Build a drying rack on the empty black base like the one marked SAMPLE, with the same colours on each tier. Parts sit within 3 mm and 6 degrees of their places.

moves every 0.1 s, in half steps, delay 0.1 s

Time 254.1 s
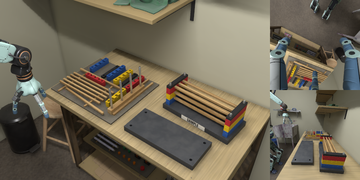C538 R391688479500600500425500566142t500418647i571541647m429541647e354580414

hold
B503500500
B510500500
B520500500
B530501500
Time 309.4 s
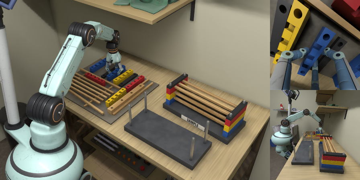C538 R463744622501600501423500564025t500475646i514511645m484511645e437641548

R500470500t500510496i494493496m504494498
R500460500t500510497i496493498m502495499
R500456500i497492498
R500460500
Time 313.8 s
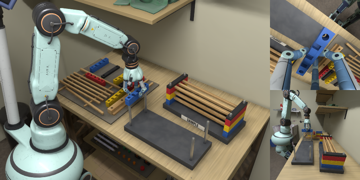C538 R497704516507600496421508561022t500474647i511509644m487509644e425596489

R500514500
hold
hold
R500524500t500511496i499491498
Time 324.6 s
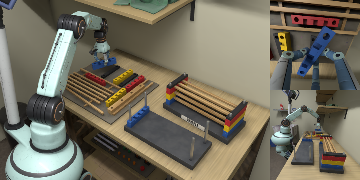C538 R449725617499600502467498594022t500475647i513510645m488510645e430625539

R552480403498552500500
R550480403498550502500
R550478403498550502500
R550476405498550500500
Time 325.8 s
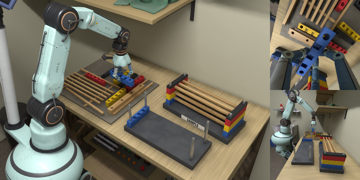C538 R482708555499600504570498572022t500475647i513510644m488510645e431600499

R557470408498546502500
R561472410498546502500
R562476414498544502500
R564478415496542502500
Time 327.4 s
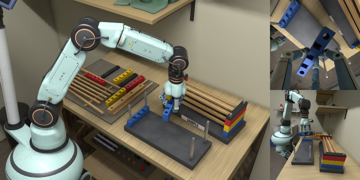C538 R541699480497600505587506451022t500475647i513510644m488510644e460610481

R553512441498532502500
R535508459498522500500
R518504480498512498500
R505500493
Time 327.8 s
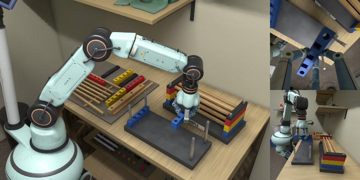C538 R549701471496600505577506437022t500475647i513510644m488510644e468616477

hold
hold
R519500488
R539500473
R559500458
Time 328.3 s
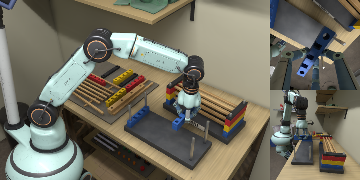C538 R553701468497600505577506437022t500475647i513510644m489510644e471619475

R568502451
R557506458502500502500
R537508473
R518512486
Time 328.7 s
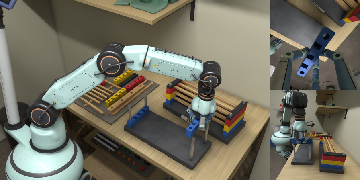C538 R565702459495600506577507437022t500475647i513510644m489510644e482632469

R505514495
R500520500
R500522500
R500516500
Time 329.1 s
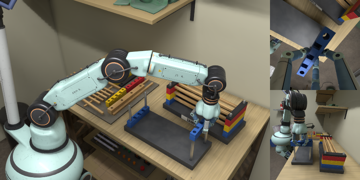C538 R566706459496600506577507437022t500475647i513510644m489510644e483634468

hold
hold
hold
R500524500
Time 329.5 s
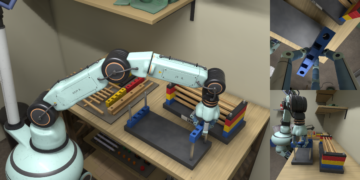C538 R566707459496600506577507437022t500475647i513510644m489510644e483634469

R500548500
R498566500
R500570500500502500500
R498574502
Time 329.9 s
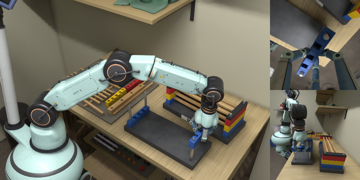C538 R566720459496600506577507436022t500475647i513510644m489510644e485637469

R498574502
R500566502
R500558500m504492497
R500546500
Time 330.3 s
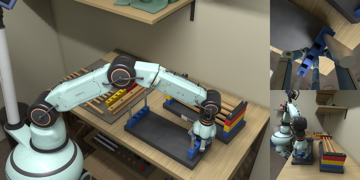C538 R566734459495600506577507436022t500475647i513510644m489510644e488642469

R500534500
R500518500
Rm505494497
hold
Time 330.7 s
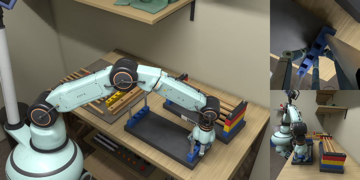C538 R566739459496600506577507436021t500475647i513510644m489510644e489644469

hold
Rt500509497i498496498m503495498
Rt500504498i504499500m496499500
Rt500498500i511503502m488503502
Rt500496500i512504502m486504502
Rt500496500i512504502m486504502
hold
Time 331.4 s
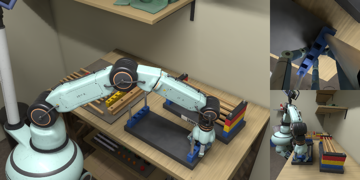C538 R566739459496600506577507436039t500471647i523514646m477514646e489644469

Rt500499500i503501501m497501501
Ri500501500
R500492500i499500500m501500500
R500480500
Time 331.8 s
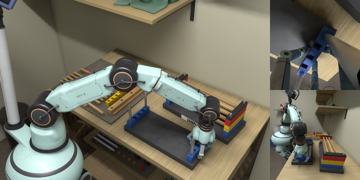C538 R565739459496600506577507436044t500470647i526515647m473515647e489643469

R500464500
R500454500
R500454500
R500466500
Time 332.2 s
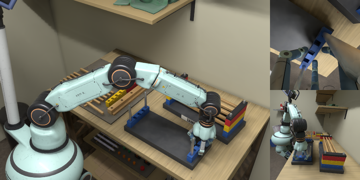C538 R565731459496600506577507436044t500470647i526515647m474515647e487640469

R500478500
hold
hold
hold
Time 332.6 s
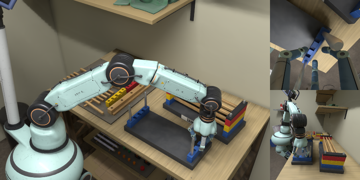C538 R565727459496600506577507436044t500470647i526515647m474515647e486639469

R500474500t500505500i496498500m505497500
R500446500500498500500
R498418500500494500500t500505500i496498500m505497500
R492406503500486498500t500504500i496497500m504498500
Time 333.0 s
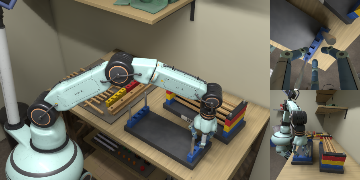C538 R565717459496600506578507437035t500475647i522513647m478512647e484635469

R469422522499470496500t500503499i496498499m504498498
R443448543499460496500t500502500i498498500m502499500
R425472562498462498500t500503499i496498499m505497499
R418488569498470498500t500499500i501500500m499501500
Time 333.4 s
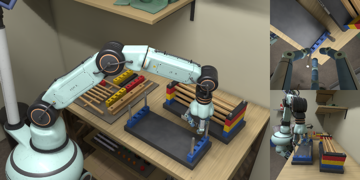C538 R557705465498600504590504456028t500478646i519511646m481511646e472621475

R414496571500478500500t500500501i500500501m499501500
R414496571500482500500t500499501i501501501
R416496571500482500500
R415496573500482500500
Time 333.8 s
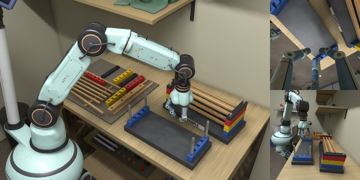C538 R539704481498600503596502471028t500478647i519511647m481511646e457608483

R414496571500484500500
R414498567500486500500
R414498567500486500500
R412500570500484502500
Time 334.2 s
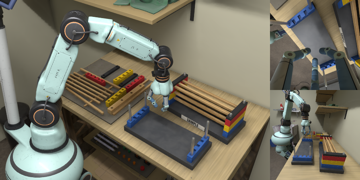C538 R520703496499600502599501483028t500478647i519511647m481511646e441601488

R412502570500482502500
R414504567500482500500
R412504566502482500500
R411506564502482500500
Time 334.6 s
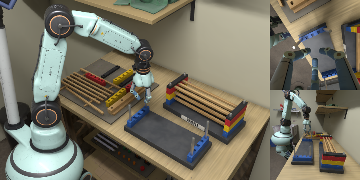C538 R501704511499600502600501496028t500478647i519511647m481511646e428597489

R410510566500480502500
R411512564500480502500
R411514562500478500500
R411516560500476500500
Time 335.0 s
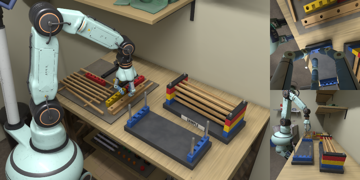C538 R479706527500600501599500514028t500478647i519511647m481511646e419594487

R411520558500474500500
R407524560502472502500
R409526558502472502500
R410528554500472500500
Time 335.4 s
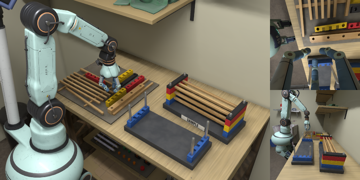C538 R462710538500600501595500531028t500478647i519511647m481511646e417594486

R408534552500470500500
R410536552500470502500
R412540551500470502500
R413546549500468500500
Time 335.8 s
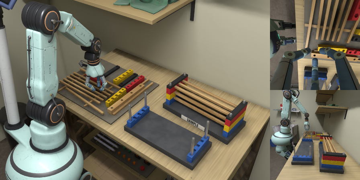C538 R440719551501600500585499553028t500478647i519511647m481511646e419595492

R417552545500470500500
R424556540500472502500
R449550527500480502500
R472542516500490502500
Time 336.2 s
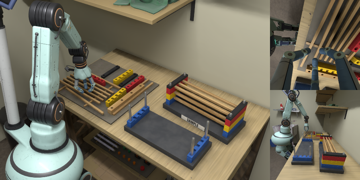C538 R424730559501600500572499569028t500478647i519511647m481511646e419599505

R489524507502496502500
R498508502
hold
R500500500
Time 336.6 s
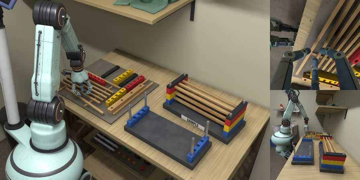C538 R423733559501600500571499571028t500478647i519511647m481511646e419600508

R500502500
R500516500
R500530498
R500540498
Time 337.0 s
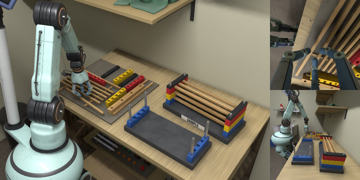C538 R422736559501600500571499570028t500478647i519511647m481511646e420602510

R502542500
R502536500
R500528498
hold
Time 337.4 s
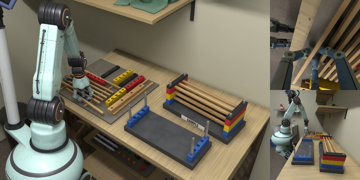C538 R423745559501600500571499570028t500478647i519511647m481511646e421605517

R500504500
hold
Rt500506500i495497500m503498501
hold
Rt500506499m504497500
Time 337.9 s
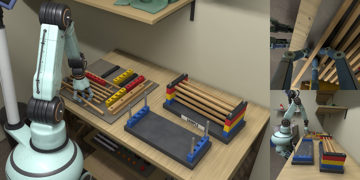C538 R423745559501600501571499571022t500482647i516510647m483510647e421605517

Rt500506500i495497500m505497500
Rt500501500i499499500m505497500
Rm505497499
Rt500500499i500499499m506496499
